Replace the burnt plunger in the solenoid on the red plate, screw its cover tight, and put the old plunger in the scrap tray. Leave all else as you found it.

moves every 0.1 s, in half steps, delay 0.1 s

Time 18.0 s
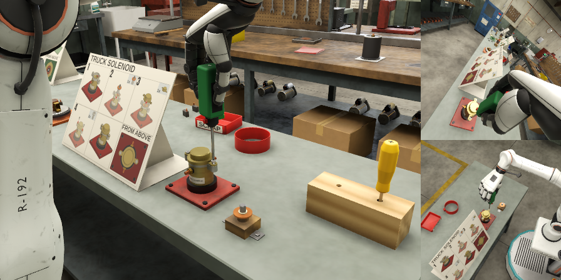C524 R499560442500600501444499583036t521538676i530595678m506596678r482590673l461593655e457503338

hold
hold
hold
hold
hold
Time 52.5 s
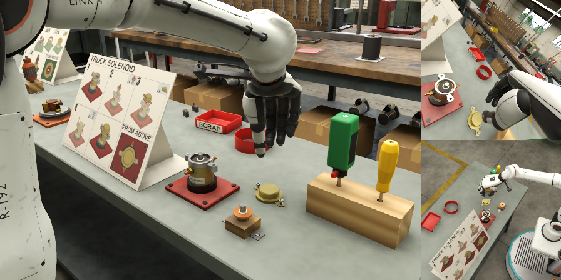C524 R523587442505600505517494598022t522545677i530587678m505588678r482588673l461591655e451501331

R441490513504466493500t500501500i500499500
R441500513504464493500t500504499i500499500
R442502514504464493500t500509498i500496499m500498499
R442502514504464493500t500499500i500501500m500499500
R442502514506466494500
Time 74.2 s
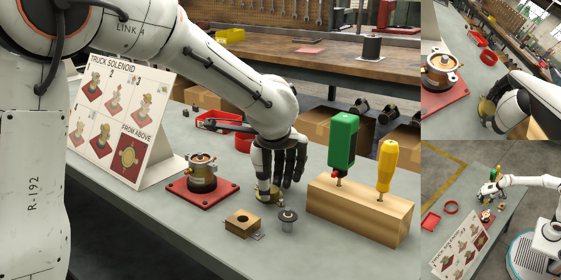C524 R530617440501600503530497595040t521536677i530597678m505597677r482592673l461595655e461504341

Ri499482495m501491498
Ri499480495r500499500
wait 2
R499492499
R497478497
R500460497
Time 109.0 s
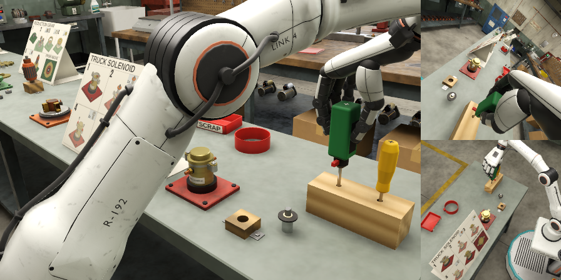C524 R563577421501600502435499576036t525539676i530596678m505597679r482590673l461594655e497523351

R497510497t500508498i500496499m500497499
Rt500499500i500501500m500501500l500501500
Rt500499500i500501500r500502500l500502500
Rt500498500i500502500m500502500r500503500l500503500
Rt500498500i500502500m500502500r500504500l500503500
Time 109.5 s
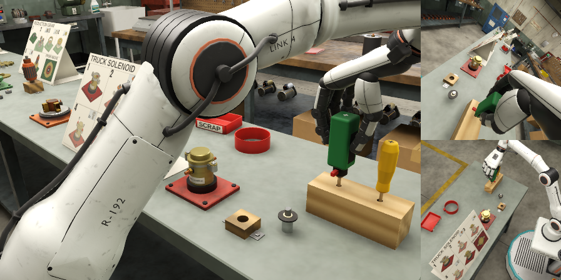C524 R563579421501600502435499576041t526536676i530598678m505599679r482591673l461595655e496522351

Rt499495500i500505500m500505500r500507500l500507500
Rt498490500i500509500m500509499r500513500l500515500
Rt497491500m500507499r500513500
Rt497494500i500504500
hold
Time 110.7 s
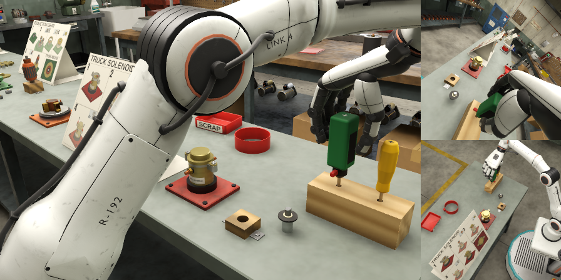C524 R560579418501600502435499576060t521526676i530607678m506607678r482608673l461611655e493519349

R438494438500502500500t500503501i500496500m500497500r500497500l500498500
R432500441501510499500t500508501i500490500m500491500r500492500l500493500
R435510452503518497500t500512500i500487500m500488500r500488500l500489500
R450518471504526496500t500513500i500488500m500487500r500488500l500489500
R464524491507532496500t500505500m500494500r500495500l500490500
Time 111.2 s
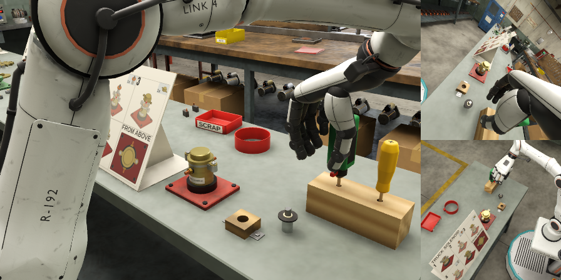C524 R546581405504600504443499582040t522535677i530596679m506597678r482598673l460602655e475507338

R472526503508534494500t500504500m500496500r500495500l500495500
R475526506508534491500t500502499i500498499l501497500
R475524506508534491500t500506498i500496499m500497499
R475526506510536493500t500501500i500499500m500499500
R476532508511536491500t499500500i500501500l500499500
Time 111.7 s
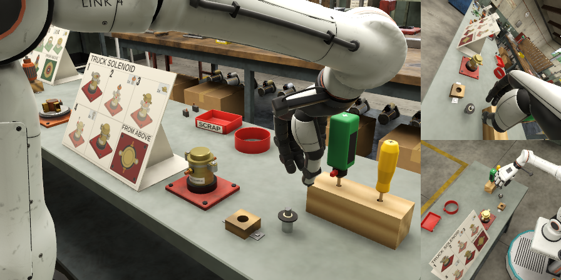C524 R539589407513599509476494597025t522543676i530589678m506590678r482591673l461595655e453501328

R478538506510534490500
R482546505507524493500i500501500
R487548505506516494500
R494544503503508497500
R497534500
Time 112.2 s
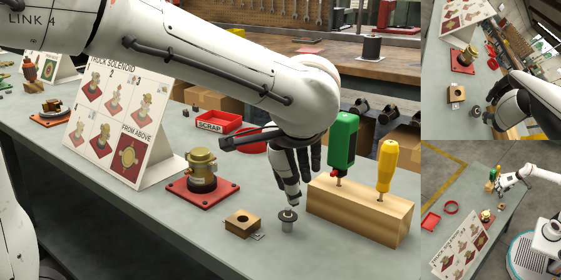C524 R535600408520597511496490599027t521542676i530591678m506590678r482591673l461594655e444501324

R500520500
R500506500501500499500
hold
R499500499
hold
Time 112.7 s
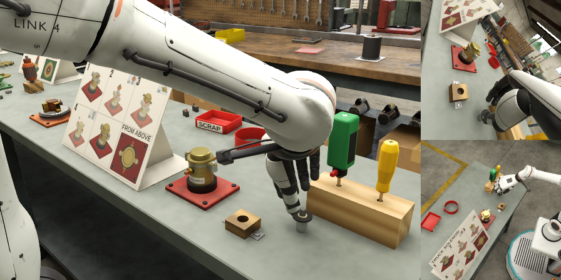C524 R535604408521597511496489599027t521542676i530591678m506590678r482591673l461594655e445501325

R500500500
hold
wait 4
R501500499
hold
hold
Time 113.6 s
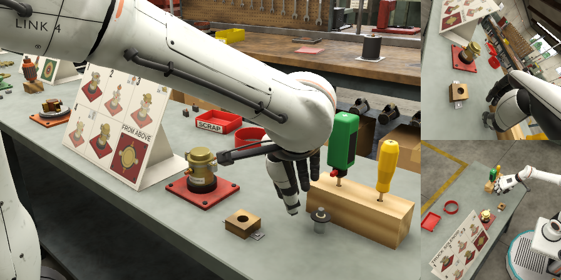C524 R535604408521597511496489599027t521542676i530591678m506590678r482591673l461594655e446501325

R500498500
hold
R503498506
R512500514
R525500529
R535498544500498500500
R545498557
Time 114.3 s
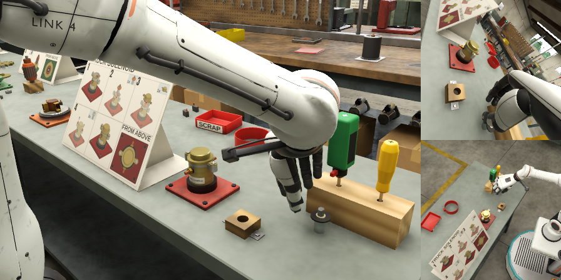C524 R539604413520597511496490599027t521542676i530591678m506590678r482591673l461594655e452501329

R551498565500498500500
R552498564501498499500m499501500
R565492562503498494500m499513505
R575488552m499518508
R543500536t500501500m499511503
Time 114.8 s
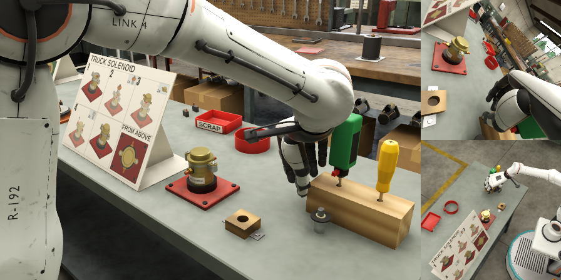C524 R548604429520597511493491599032t526536677i530591678m506588677r482591673l462594655e464504337

R537498522t491511499m499502501
R531496513t490517498m499501500
Rt488523497
R528498508t484527496m500499500
Rt482530495
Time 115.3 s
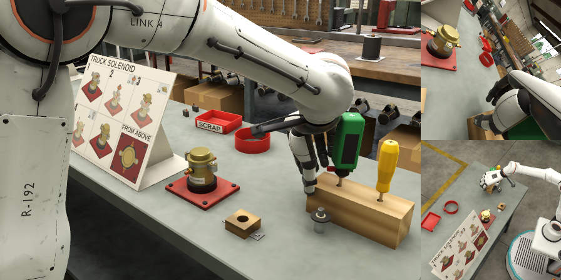C524 R551604432525596509495492600045t537525678i530590678m505591678r482591673l463595655e465504339

Rt480533494
Rt478536493
Rt476539492
Rt475541490
R528496502t475544489
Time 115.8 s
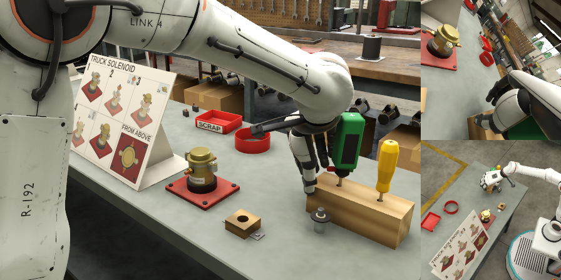C524 R551604431524597508496493600043t536527679i530590678m505591678r482591673l463595655e465504339

R529496487506496508500t475546487
R530496465509500508500t473547485
R533494440510504510500t475544485
R535492420514508514500t476538485
R541492406516512518500t478530486m500494498
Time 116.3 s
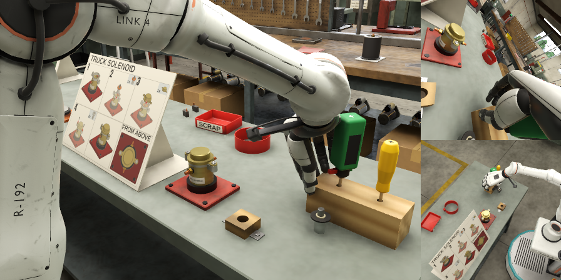C524 R550605424528596504496497600022t525553675i530591678m506602681r482591673l461594655e459503334

R541494414515514520500t483517490
R504500496500500500500t490502497i500496499m498477495r500501500l497498500 B500500500
R503500503t507474511i499491498m498470494l495495500
Rt511470512i499493498m499470492l496497499
Rt513475509i500499500m500468490l499499500
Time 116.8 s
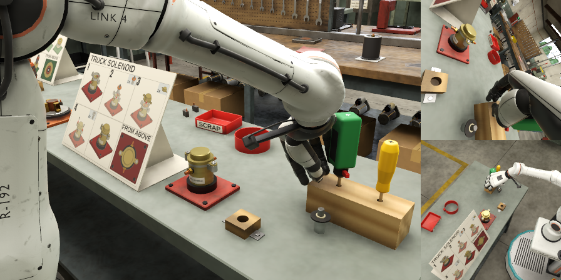C524 R549603420531595505490498600021t511560671i530592678m506611682r482592673l461595655e458502333

Rm500465488
Rm500462487
R510502481t501499500m500477491r500498500l501499500
R500498483t501504499i500498499m500486494r500497500
R487494485t501510498i499495499m500487495l501499500
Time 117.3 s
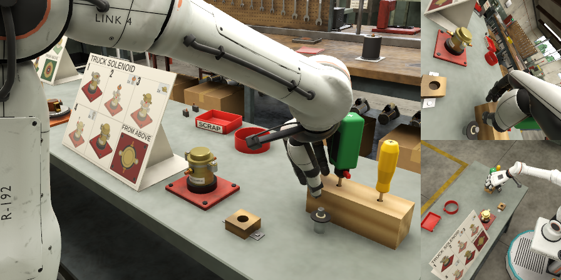C524 R549603421528596507492495600035t521542676i530591678m506607682r482592673l460595655e458502333

R477490489t502515496i499492498m499487496
R472488492t501515496i499492498m499487497
R467482496t500502499i500501500m500500499r500505500l500503500
R463474495t499481503i501515502m500509501r500513500l499511500
R459456488499498501500t499469504i501523502m500514501r500517500l500515500
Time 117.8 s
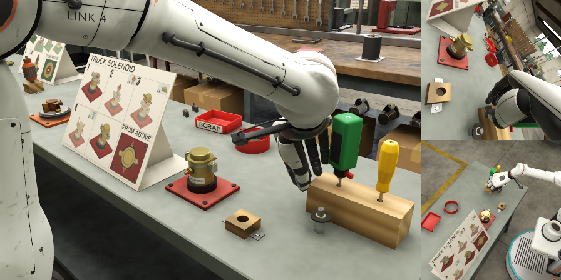C524 R543601419528596506495495600008t523558672i529583676m506593677r482590673l461595655e452501329

R461436482497496506500t499473503i500519501r500513500l500512500
R483416486496490516500m500506500r500507500
R513404493493486524500m500502500
R532402498492484528500i500501500
R538406501492482528500
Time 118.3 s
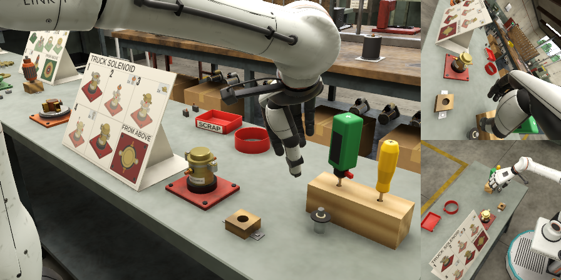C524 R537580416516598505487497599060t521526676i529607678m506607678r482608673l461610655e451501329

R545418502492484526500
R555430503493488521500
R564452503496494513500
R571468504499498507500
R571480504
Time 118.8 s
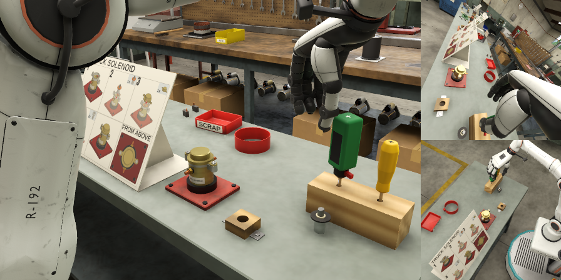C524 R550562417499600501477498597060t521525677i530607678m506607678r482608673l461610655e474507340

R567488503
R554490502500500500500
R535494501
R517496500
hold
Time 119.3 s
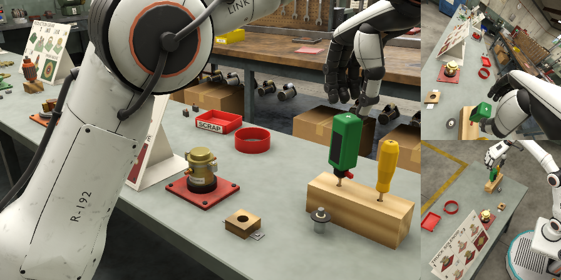C524 R564559418497600501476498597060t521525677i530607678m506607678r482608673l461610655e487514344

R501496499
hold
hold
hold
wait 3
R496498499
